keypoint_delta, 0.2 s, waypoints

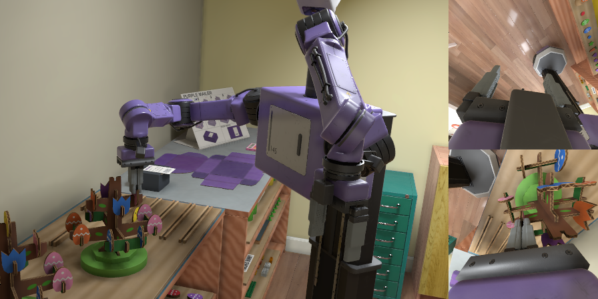R -220 549 1480, 1 100 0, -89 1 -46, 6. L 218 411 897, 0 100 0, -44 0 90, 94. Base. Camera 1560, 2 27 96, 100 -6 0

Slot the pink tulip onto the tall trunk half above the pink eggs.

R500501500515500508484500491 L500500500 B500500500
